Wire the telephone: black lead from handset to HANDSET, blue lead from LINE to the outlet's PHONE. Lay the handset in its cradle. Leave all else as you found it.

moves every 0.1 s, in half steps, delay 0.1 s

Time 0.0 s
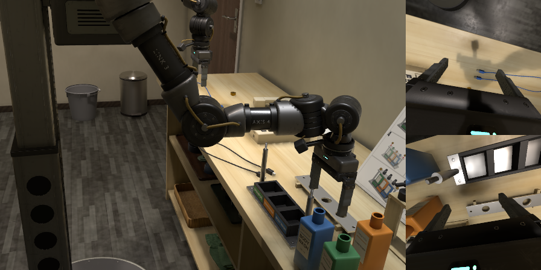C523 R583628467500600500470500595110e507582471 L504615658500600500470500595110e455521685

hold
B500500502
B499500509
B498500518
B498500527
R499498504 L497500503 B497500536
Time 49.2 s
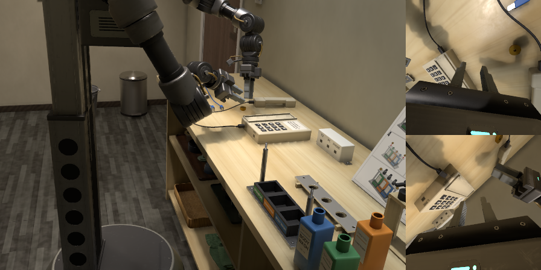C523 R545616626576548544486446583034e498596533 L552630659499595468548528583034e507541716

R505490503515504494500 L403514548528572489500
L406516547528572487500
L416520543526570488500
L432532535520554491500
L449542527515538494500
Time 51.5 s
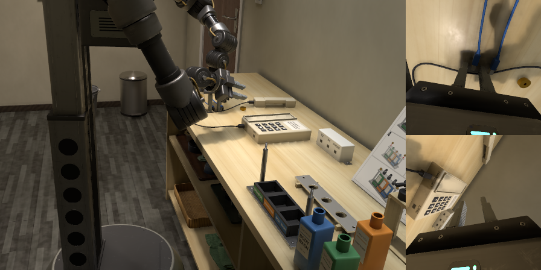C523 R546614627580536547487434574034e496598532 L521650673500600500596500528026e500547721

hold
hold
hold
hold
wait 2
L501474498
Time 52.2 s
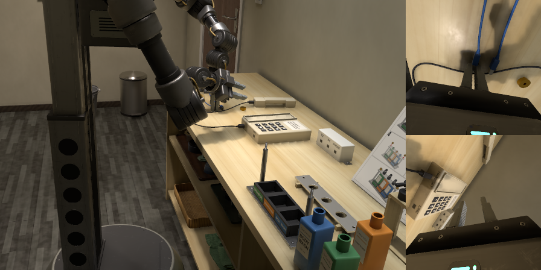C523 R546614627580536547487434574034e496598532 L521650673500600500596500528007e500547721

L506450492498496500500
L522432472487482505500
L537430448474468510500
L556436425461454516500
L569444411453444518500
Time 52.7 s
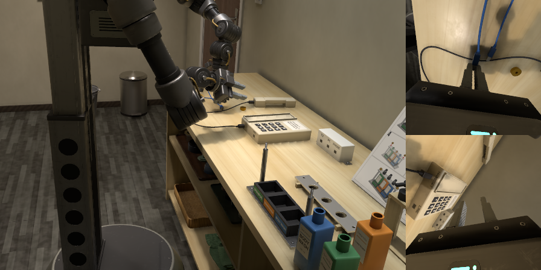C523 R546614627581536547487434574034e496598532 L525638668498600492592505538007e501542722

L576448406449440519500e508500492
L578450405449442519500e504510491
L580448405449442519500
L580450405449440519500
L576452414452444516500
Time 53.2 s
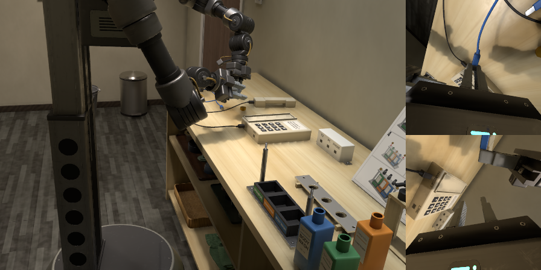C523 R546614627580536547487434574034e496598532 L543625646497587451562541567007e503543720

L568456424458450514500
L552466442468462512500
L536478461477472508500
L517488477
L506494492496494501500
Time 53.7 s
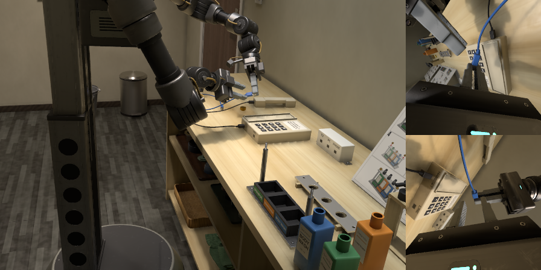C523 R546614627580537547487434574034e496598532 L558616630511568427530568568007e502551716

hold
L500502500
hold
hold
hold
R514506509
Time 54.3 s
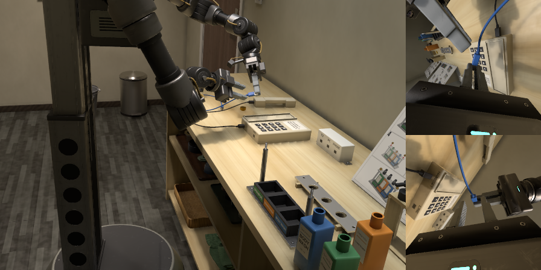C523 R546614627580536547487434574034e496598532 L559615628513567426528569567007e502552716

R528510516
R536512520
R531512517
R519508512
hold
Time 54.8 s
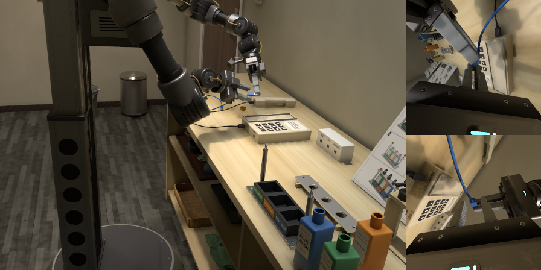C523 R552616631581536547487434574034e497596534 L559615629513567427528569567007e502552716

hold
R500498498500500500466
hold
R500500500
hold
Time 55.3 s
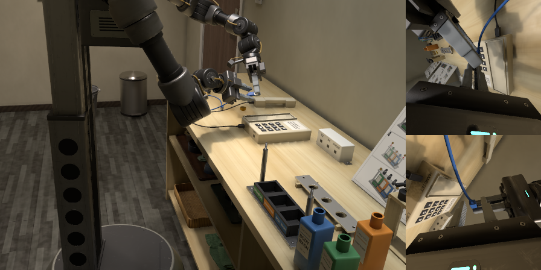C523 R553616631581536547487434574031e498596535 L559615628513567427528569567007e502552716

hold
hold
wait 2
L500500498498500500517
R498500499 L499500496
hold
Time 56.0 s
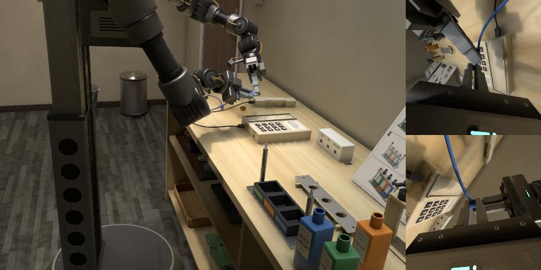C523 R553616631581537546487434574013e498596535 L559615629512566426528569567007e502552716

hold
hold
L500498502
L506484515
L513472528502498500500
L525474529511492503497
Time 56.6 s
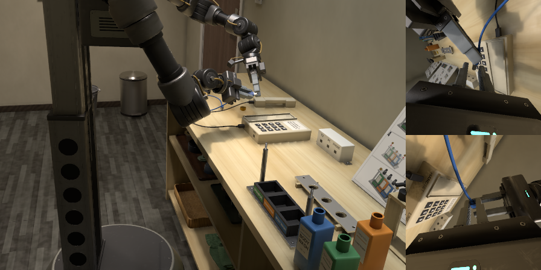C523 R553616631581537547487434574013e498596534 L559614629512566426527569567024e502552716

R499500496498500500500 L540490521523482511500
R495510479489496505500e513494478 L557516505537472518500e563464446
R489520455475492508500 L567540488549464523500
R483534428458486512500 L571552479556460526500
R476544409444482516500e526484428 L571554477558458527500
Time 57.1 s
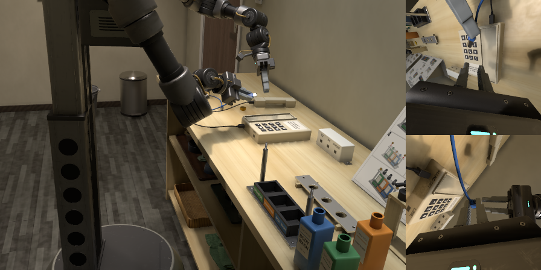C523 R552618627579542546487440579013e499595531 L569615633515582445508555583021e512544709

R472546402438480517500e526480428 L561550481553462524500
R472544402438480517500e519482436 L550548486549466523500
R474540410442482516500 L533542492534476514500
R476534417448484515500 L519534493518488506500
R480528435460488512500 L508522500
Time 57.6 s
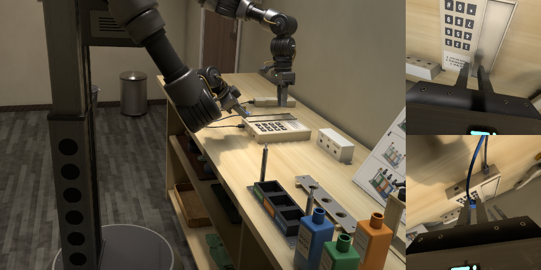C523 R546629604565570530478480595013e504592515 L584627629507599485474517595021e529540669

R485520454471492509500 L502510501
R492512475483496506500
hold
hold
hold
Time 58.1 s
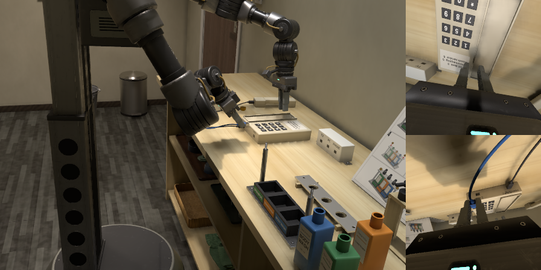C523 R543633594559579517472500596013e502592510 L585630629507599487472514595021e530541664

hold
hold
hold
R496524507 L500516498
R491548514 L500530498500498500500
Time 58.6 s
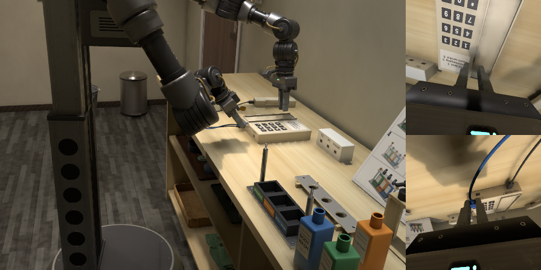C523 R543633594559579517472500596013e502592510 L585630629507599488472514595021e530541664

R486564520 L498538499
R491558521 L500532498
R497544515500498500500 L501528498
R508526508 L501524498
R509510504
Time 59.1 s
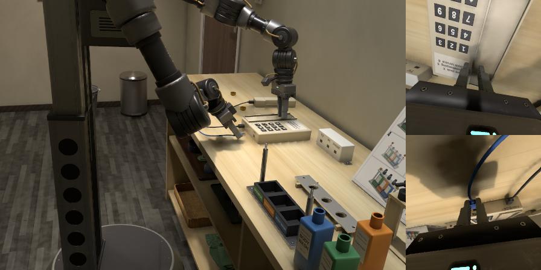C523 R542646598559579517472500596013e497596515 L584637628507599487471514595021e529545660

hold
R500500500 L500502500
hold
L500502500500500500479
hold
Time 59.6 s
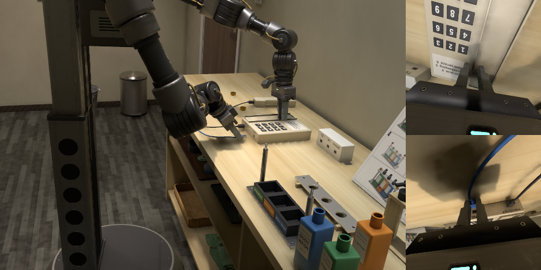C523 R543647599559579517471500596013e495597515 L585639628507599488472514595021e528546658

hold
hold
hold
hold
hold
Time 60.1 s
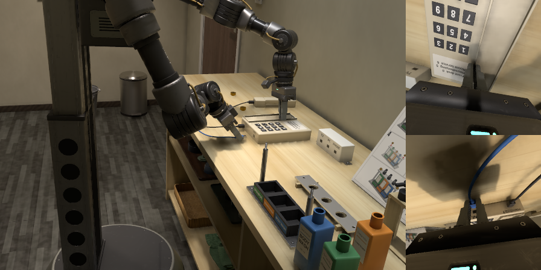C523 R543647599559579517471500596013e495597515 L585639627507599488472514595004e528546657

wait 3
R511498502
R523498501
R527496502
R525498500
R519498502
R515498503
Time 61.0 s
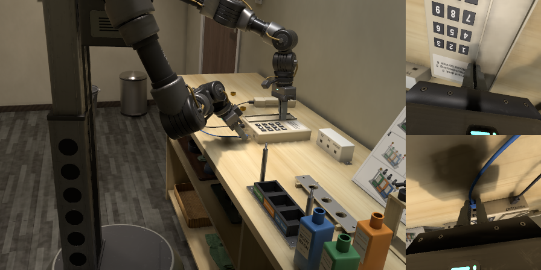C523 R547647599559579517471500596013e494598516 L585639627507599488472514595004e528546657

R511498503
R511500503
R511500503 L498504500
R511500503 L496506501
hold
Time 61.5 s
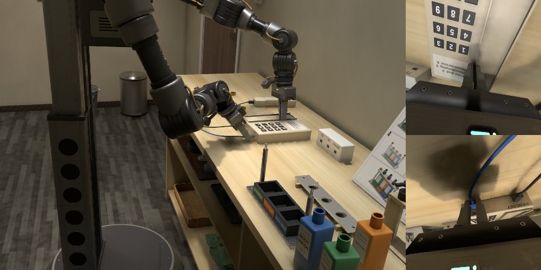C523 R550646599559579517471500596013e493599517 L585639628507599488472514595004e528546657

R507500502
hold
hold
R509500502 L494508499
R515500504 L491510498
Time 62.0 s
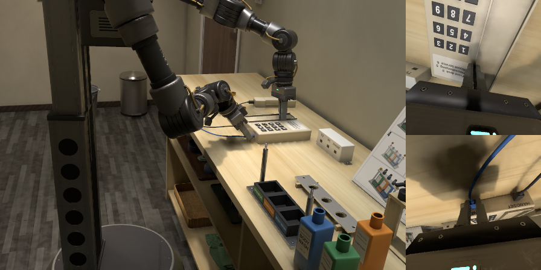C523 R551646600559579517471500596013e493599518 L585639628507599488472514595004e528546658

R520500505 L489512498
R522500507 L487514497
R518500506 L487516497
hold
hold
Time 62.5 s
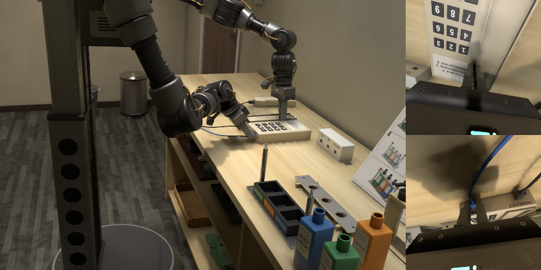C523 R553646600558580517471501596013e492599520 L585639628509599488471514595004e528546659

R509500504 L492508500
R502500501501500498514 L496502501499500504517
R500500500 L498502500
hold
hold
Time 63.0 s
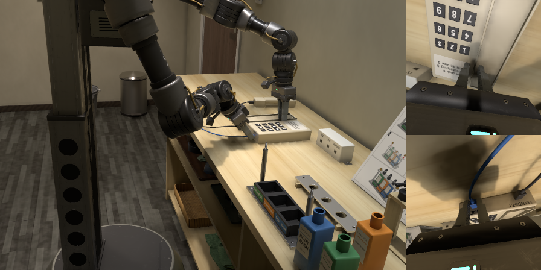C523 R553646600559579517471500596024e493599519 L585639627508599488471514595021e528546659

hold
L499502504
hold
hold
hold
R489478498 L497480505e506482523
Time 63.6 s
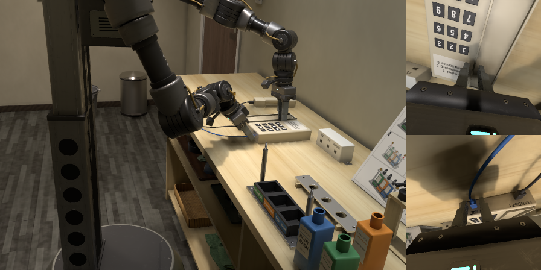C523 R553646600559579518471500596027e493599519 L585639627507599488471514595021e528546658

R478454495 L496454509
R471430493 L494428510
R469424493502502500507 L488424511500506500513
R476428502512504499500 L473446523502526500500
R482442512524508498500 L454474540504550499500
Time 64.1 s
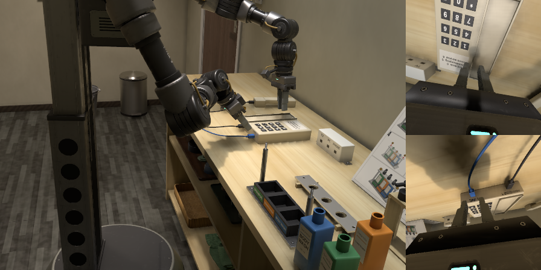C523 R548635599559578518471500596027e499595515 L583627629507599488472514595025e530539668

R489460521546514495500e501494471 L436500557506568499500
R494470524564518491500 L427510565505576497500
R496478526576520490500 L422516568506580499500e474490587
R496478526580522489500 L419518567506580499500e472488581
R497478523580522489500 L421516566506580499500e471486575
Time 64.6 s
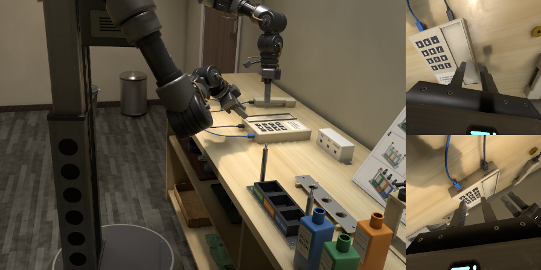C523 R545625604566564540482462591034e497595508 L568626642504599490526509596034e525536689

R499480523575522488500 L424518568506578499500
R499482521568520490500e447524511 L424518570506578499500
R496484517557516490500e457520517 L424518570506578499500
R498490509535510493500 L422516570506580499500
L424516568506580499500
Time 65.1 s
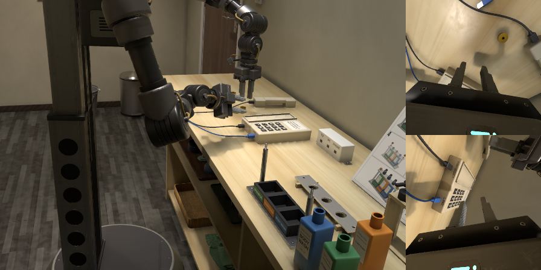C523 R545620609578528556491417555034e484601507 L549630659500600494581504559034e517533706

R500498500504502499500 L425518565506580499500
L433524562506576499500
L444534551505560497500e469504534
L458542539504542499500
L475544523502522500500
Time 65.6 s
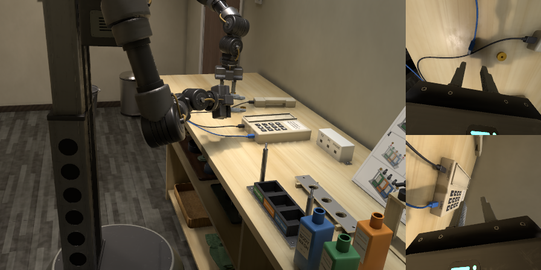C523 R545619609580524556491414550034e482602508 L532636674500600499600500499034e507533719

L490540511
L497524503
L500510500
R500500500
hold
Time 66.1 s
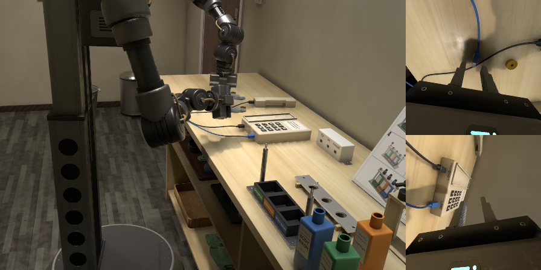C523 R545619609580524556491414550034e482602508 L529644677500600500599500489034e505536720

hold
L501508494500506500492
L500520490500512500500
L500526490500510500500
L499524496
